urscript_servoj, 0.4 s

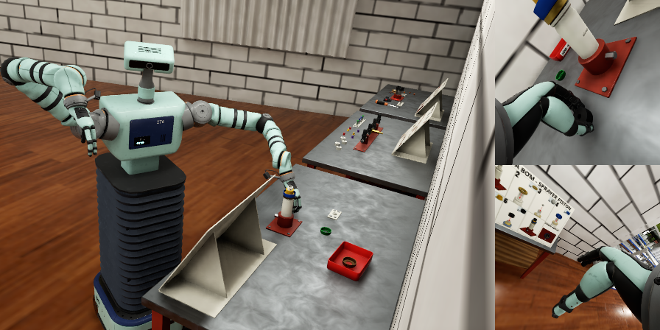R joints 26 134 3 113 140 -69 49, 420 -337 352, 0 0 -100, 100 0 0, 81, tips 13 -10 103, 18 89 104, 3 90 105. L joints 43 80 -45 98 73 -57 58, 545 409 15, 0 0 -100, -100 -7 0, 27, tips 13 -15 105, 17 -54 106, 3 -56 106. Torso joints 230. Base. Camera 1616 -657 850, -72 56 -40, 57 81 10
servoj([0.4560, 2.3441, 0.0454, 1.9650, 2.4455, -1.2120, 0.8559]) # right
rq_move(0) # right
set_thumb([0.013, -0.010, 0.103]) # right
set_index([0.018, 0.089, 0.104]) # right
set_middle([0.003, 0.090, 0.105]) # right
servoj([0.7441, 1.3961, -0.7793, 1.7126, 1.2771, -0.9973, 1.0062]) # left
rq_move(170) # left
set_thumb([0.013, -0.015, 0.105]) # left
set_index([0.017, -0.054, 0.106]) # left
set_middle([0.003, -0.056, 0.106]) # left
set_torso([0.230])
set_base([0.000, 0.000, 0.0000])

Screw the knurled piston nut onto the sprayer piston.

servoj([0.4575, 2.3435, 0.0441, 1.9655, 2.4453, -1.2124, 0.8560]) # right
servoj([0.8451, 1.4578, -0.7530, 1.7677, 1.4029, -1.1569, 1.0960]) # left
rq_move(224) # left
set_thumb([0.014, -0.031, 0.102]) # left
set_index([0.018, -0.046, 0.103]) # left
set_middle([0.003, -0.052, 0.105]) # left
set_base([0.000, 0.000, -0.0002])
